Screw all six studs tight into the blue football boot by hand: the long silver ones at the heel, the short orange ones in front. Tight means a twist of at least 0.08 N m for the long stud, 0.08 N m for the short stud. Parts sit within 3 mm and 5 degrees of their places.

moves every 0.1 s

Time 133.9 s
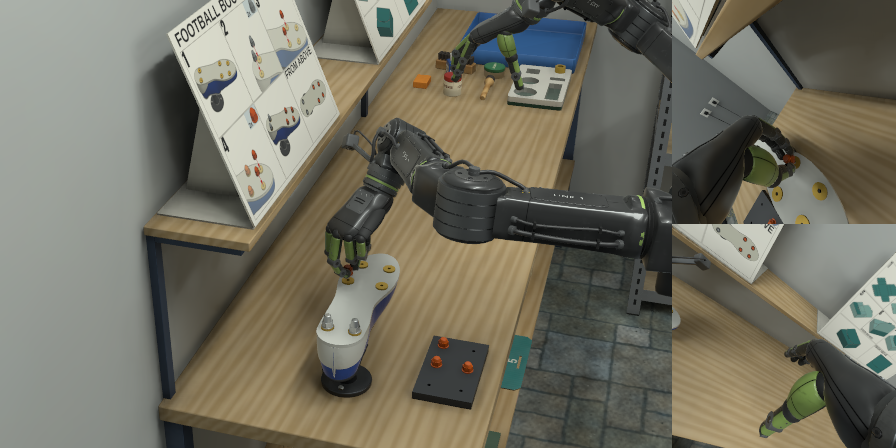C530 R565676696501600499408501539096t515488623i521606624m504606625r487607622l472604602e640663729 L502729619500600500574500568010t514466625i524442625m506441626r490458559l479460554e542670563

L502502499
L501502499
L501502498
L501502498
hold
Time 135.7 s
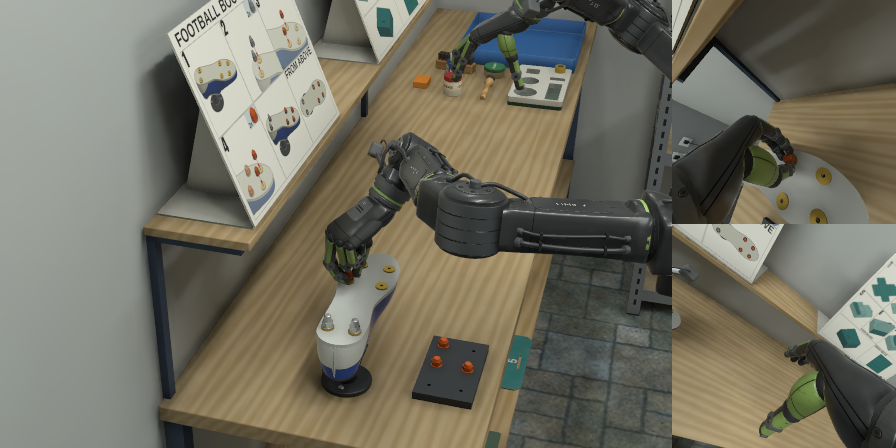C530 R565676696500600499408501539096t515488623i521606624m504606625r487607622l472604602e640663729 L502731619500600500596500529009t515466625i524442625m506442626r490457557l478459552e542670551

L500499499500554500500t502484495
L500499499501553500500i498508497l500499499
L501499499501551500500e507499466
L501499500500546500500
L501499500500539500500
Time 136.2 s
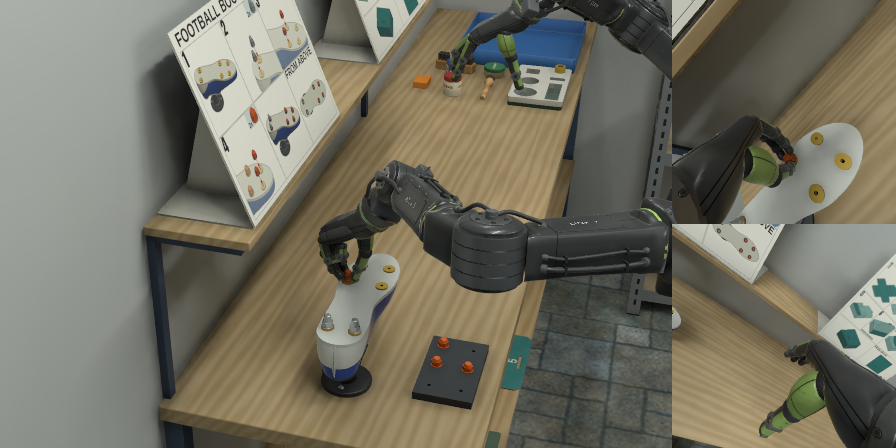C530 R565676696501600499408501539096t515488623i521606624m504606625r487607622l472604602e640663729 L502731619500600499578499438008t515465625i524441625m507442625r490457556l478458551e545669531

L501499500501535499500
L501499500501535500500
L501499500500535500500
Re500500500 L501499500500536500500e497523510
L501499500500539500500e497532517
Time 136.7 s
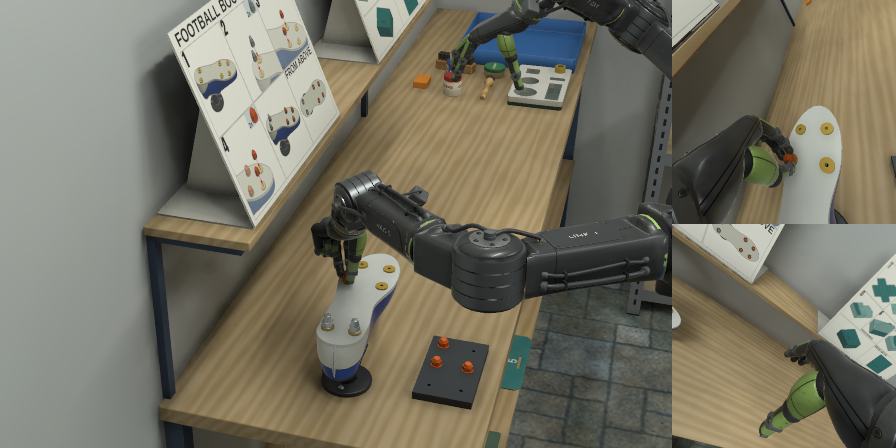C530 R565676696501600499408501539096t515488623i521606624m504606625r487607622l472604602e641663729 L501731619501600500523499403008t515465625i524441625m506442625r490457556l478458551e544677531

L501499499500544500500e495532531
L502499499501538500500
L503499500501520500500t500486495m499507497r500500499
hold
hold
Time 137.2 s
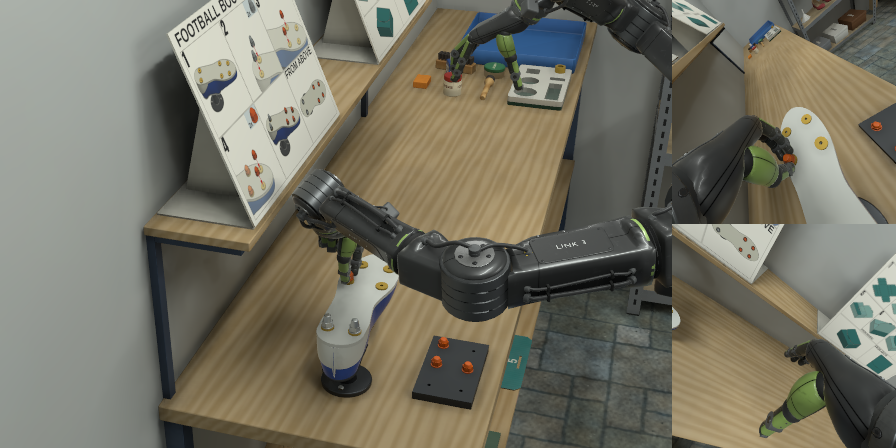C530 R565676696501600499408501539096t515488623i521606624m504606625r487607622l472604602e641663729 L501731619501600501474501404008t514465625i524441625m506443625r490457556l478458551e543686541

L502499499
Lt501492498i499505499m500503499
L502500499499497501500t500499500i500501500m500501500
L502500500499487501500t500502500i500498500m500498500
L501501499499471501500t500504500i500496500m500496500
